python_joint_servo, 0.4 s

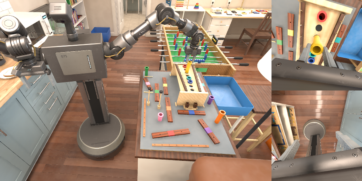R joints 139 25 -94 126 -75 46 -165, 359 -146 381, 0 0 -100, 0 -100 0, 110. L joints -3 130 -93 76 8 53 82, 68 837 245, 0 0 -100, 23 97 0, 36. Torso joints 747. Base. Camera 1014 237 866, -73 12 -67, 17 99 0
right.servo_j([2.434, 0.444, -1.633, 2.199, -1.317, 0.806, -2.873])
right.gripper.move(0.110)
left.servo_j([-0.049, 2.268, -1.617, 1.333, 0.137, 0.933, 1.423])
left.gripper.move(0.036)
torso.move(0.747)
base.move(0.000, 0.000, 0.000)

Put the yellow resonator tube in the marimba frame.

right.servo_j([2.435, 0.442, -1.633, 2.197, -1.317, 0.808, -2.874])
left.servo_j([-0.058, 2.234, -1.612, 1.343, 0.140, 0.890, 1.425])
left.gripper.move(0.030)
